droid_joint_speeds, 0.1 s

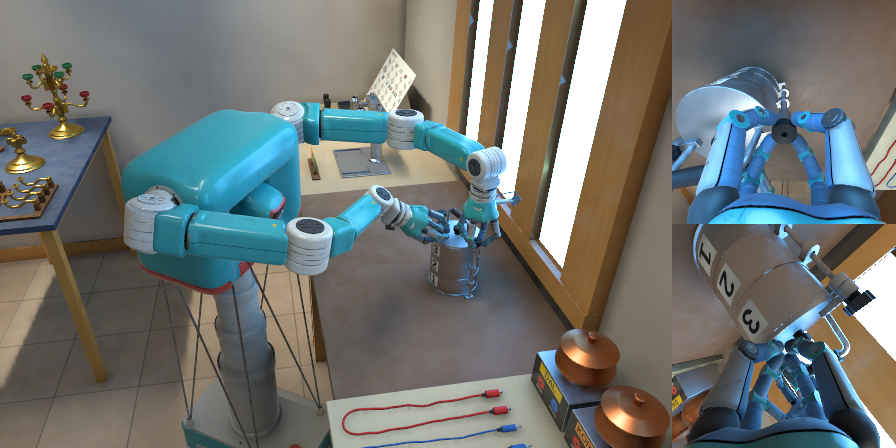R joints 88 -2 -81 71 27 -54 76, 504 237 957, 68 50 -53, 41 34 85, 7, tips 0 -10 123, 10 0 123, 0 10 123, -10 0 124. L joints 82 40 -66 61 -94 93 27, 593 231 962, 0 0 -100, 99 -16 0, 27, tips 0 20 121, 20 0 121, 0 -20 122, -20 0 122. Torso joints 438. Base. Camera 798 -953 1761, -38 75 -54, 90 43 -3

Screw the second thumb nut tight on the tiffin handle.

[0.00, -0.01, 0.00, -0.01, 0.00, 0.00, 0.00, 0.82, 0.000, 0.000, 0.000, 0.000, 0.000, 0.000, 0.000, 0.000, 0.000, 0.000, 0.000, 0.000, -0.04, 0.04, 0.04, 0.07, -0.02, -0.01, 2.06, 0.87, 0.000, -0.077, -0.010, -0.065, 0.000, -0.011, 0.000, 0.071, -0.003, 0.067, 0.000, -0.001, 0.000, 0.000, 0.000, 0.00]
